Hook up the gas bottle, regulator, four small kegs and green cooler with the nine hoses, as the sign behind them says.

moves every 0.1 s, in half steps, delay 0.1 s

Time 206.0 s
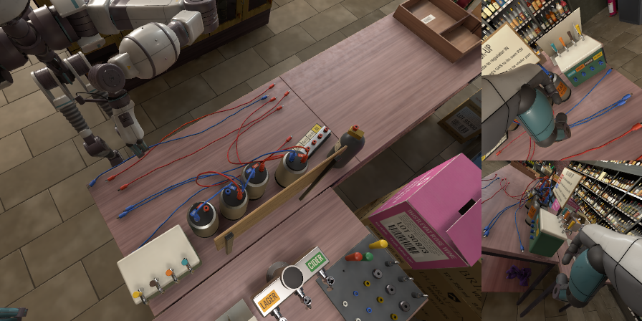C566 R349731222524597505595476519010t524536633i526580635m508554593e250687302 L419717355500600500447500585010t524463633i526420635m509446592e471676474

Rt541525500i499539511m499508532
Rt556546487i504573500m497556561
Rt545562470i509575485m498621535
Rt512565459i510548479m499620495
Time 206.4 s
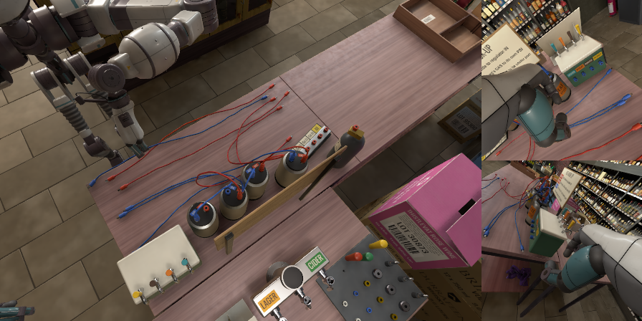C566 R349731222524597505595476519023t576570629i527640643m507588648e250687302 L419717355500600500447500585010t524463633i526420635m509446592e470676474

Rt488548468i508520486
Rt485524484i505510490
Ri503507493m500506494
R502500501t496501501m500503497
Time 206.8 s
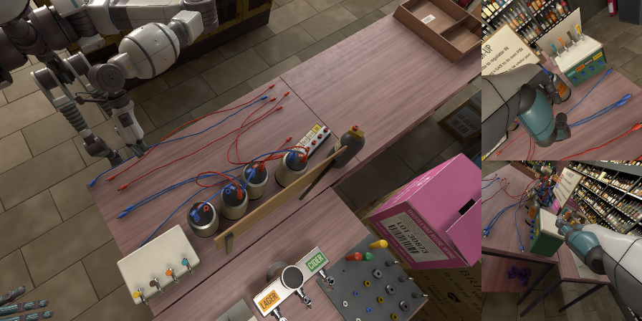C566 R349731222524597505595476519033t576627592i537675622m506687628e250687302 L419717355500600500447500585010t524463633i526420635m509446592e470676474

R507504504 L492506500500498500500
R518508509501498498500t499500500 L479512501499496502500
R535516515502496494500t499501499 L461524500498492501500
R554522522502494492500e521530497 L444534500498486501500
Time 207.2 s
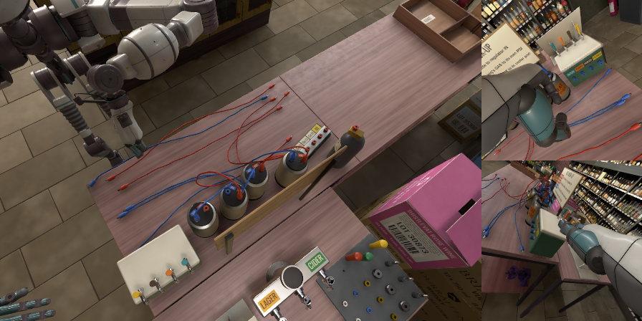C566 R352732224525597505595475520035t573627592i538678619m506689626e252688302 L416719356499600500446500584010t524463633i526420635m509446592e470677471

R570528531503492490500 L426548499497482503500
R580534535504490491500 L414554498497480503500
R583536538504490491500e546546498 L407558500497480503500e483510409
R585534539503492488500 L407556500495478503500e478508403
